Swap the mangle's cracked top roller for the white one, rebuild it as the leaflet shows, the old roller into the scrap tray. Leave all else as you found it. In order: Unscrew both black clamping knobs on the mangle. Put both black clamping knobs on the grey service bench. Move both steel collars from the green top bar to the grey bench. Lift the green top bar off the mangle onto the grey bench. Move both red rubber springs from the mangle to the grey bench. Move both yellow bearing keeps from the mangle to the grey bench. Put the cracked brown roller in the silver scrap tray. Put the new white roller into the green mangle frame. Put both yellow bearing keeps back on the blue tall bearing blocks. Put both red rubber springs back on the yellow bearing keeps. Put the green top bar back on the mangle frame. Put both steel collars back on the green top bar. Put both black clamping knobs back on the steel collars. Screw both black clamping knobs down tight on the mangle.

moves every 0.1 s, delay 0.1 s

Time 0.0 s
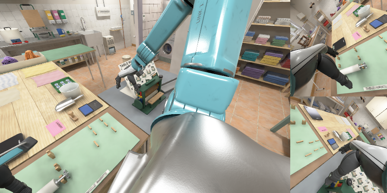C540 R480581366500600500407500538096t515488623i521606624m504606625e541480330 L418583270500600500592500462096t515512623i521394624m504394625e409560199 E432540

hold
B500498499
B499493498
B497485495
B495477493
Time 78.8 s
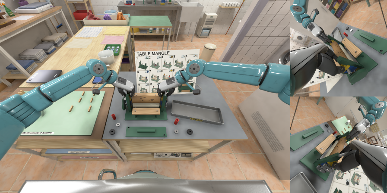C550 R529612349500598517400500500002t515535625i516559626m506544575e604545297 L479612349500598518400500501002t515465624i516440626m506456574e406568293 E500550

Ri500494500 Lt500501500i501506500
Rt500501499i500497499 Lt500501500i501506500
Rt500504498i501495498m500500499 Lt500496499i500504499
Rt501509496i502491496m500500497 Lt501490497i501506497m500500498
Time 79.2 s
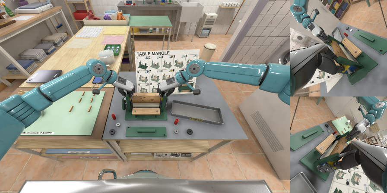C550 R529612349500598517400500500000t515537625i516556626m506544575e604545298 L479612349500598518400500501000t515466625i517445626m506456574e406568293 E500550

Rt501511496i502490496 Lt501486496i501509496m500500497
Rm500500497 Lt501485495i501508496m500500497
Rm500500497 Lt501486496m500500497
Rm500500497 Lt501487496m500500497
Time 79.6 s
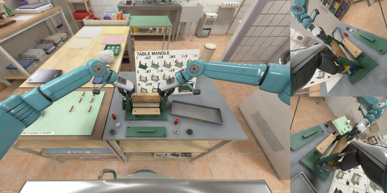C550 R529612349500598517400500500000t515538624i517556625m506544571e604545298 L479612349500598518400500501000t515464624i516446626m506456571e406568293 E500550

R500497500m500500497 L500497500i502510496m500500497
R500491500 L500493500
R500482500m500500497 L500485500i502512496m500500497
R500472500 L500477500
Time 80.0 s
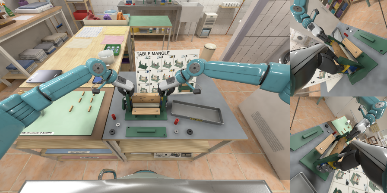C550 R529609349500598517400500500000t515538624i517556625m506544568e604543297 L479610349500598518400500501000t515462624i516444626m506456568e405567293 E500550

R500466500 L500470500
R500465500m500500497e503482499 L500468500m500500497e497483506
R500467500e502482499 L500469500
R501471501e501485499 L500471500
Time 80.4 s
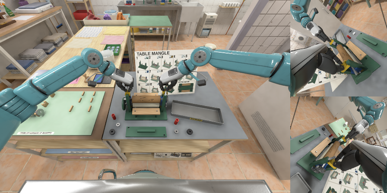C550 R529595348500598518400500500000t515538624i517556625m506544565e606536297 L479597349500598518400500501000t515462624i516445626m506456565e404560296 E500550

R502474500t502510497m500501498 L500474500t502490497m500499498
R503478498 L500478500
R512486491 L496483500
R525495482 L488488499
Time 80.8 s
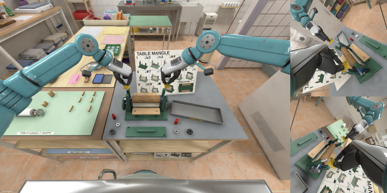C550 R530585348500598518400500500000t515538624i517556625m506545563e608532294 L479587349500598518400500501000t515463624i516445626m506455563e404556297 E500550

R536501474 L477495496
R541504470e536503465 L465501494
R542505468e534503461 L459511493e474503479
R542506469e531505459 L461521494
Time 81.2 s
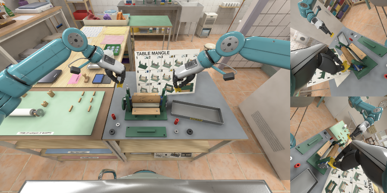C550 R545585337500598518400500500000t515538624i517556625m506545563e623532280 L468585347500598518400500501000t515463624i516445626m506455563e395555290 E500550

R539515472e525507462 L470530495
R533530476 L482541496
R523541484499500500500 L491546499
R514548491 L494548500
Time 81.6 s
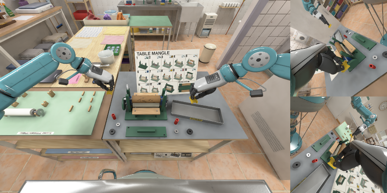C550 R560594326500598518400500500000t515538624i517556625m506545563e631537267 L457600345501598518400501501000t515463624i516445626m506455563e390562284 E500550

R508552493 L495547500
R507553494 L495547499
R507552495e497514504 L496545499t501493498i501508497
R506550496e496512506 L498542499t501495499i501505498m500500501
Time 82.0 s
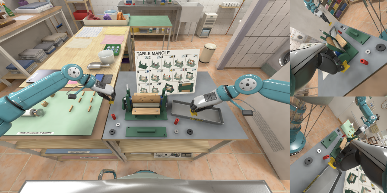C550 R564616322500599517400500500000t515538624i517556625m506545563e631544267 L455620345500598517400500501000t515463624i516445626m506455563e392570281 E500550

R504543497 L499535500i501506498m500501502
R501533498 L499526499i501505498m500501503
R500522499 L500516500
R500513500 L500510500m500500502
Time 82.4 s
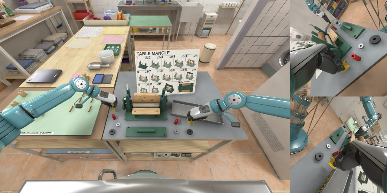C550 R566633321500599517400500500000t515538624i517556625m506545563e629550269 L454633345500598517400500501000t515463625i516444626m506456565e394574280 E500550

R500506500 L500505500
R500502500
hold
L500500500
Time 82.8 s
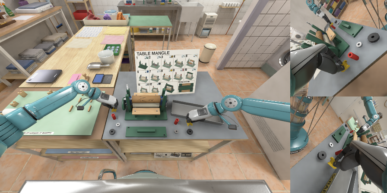C550 R566635321500598517400500500000t515538624i517556625m506545563e628550270 L454635345500598518400500501000t515463625i516444626m506456566e395575280 E500550

R500500500
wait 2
R501504500501502502500 L500504500500499501500
R501508500501503504500 L500508500501498502500e500499501
R502511499501504504500 L501511500501498502500
R502512500502504504500 L500511500
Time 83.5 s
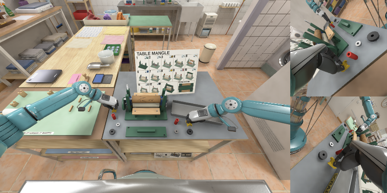C550 R566638321497598518400496504000t515538624i517556625m506545563e628552268 L454638345498598519400498499000t515463625i516444626m506456566e395575280 E500550

R501510500 L500510499500499501500
R501506500 L500507500
R500503500
hold
